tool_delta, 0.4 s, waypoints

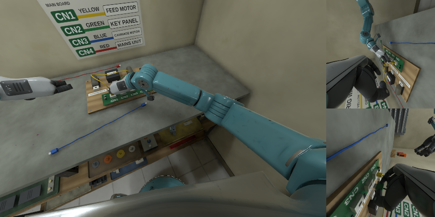R -211 393 391, -33 64 70, -91 -2 -41, 7, tips 16 31 107, 18 61 109, 7 45 62. L -356 278 266, -22 71 67, -95 0 -32, 12, tips 17 -28 106, 17 -66 108, 6 -44 74. Base. Camera 1250, 0 83 56, 100 0 0

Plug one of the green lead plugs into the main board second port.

R502499501499500501493t501505497i502491495m500499501 L500500500500500500499t500500500i500500500m500500500 B500500500
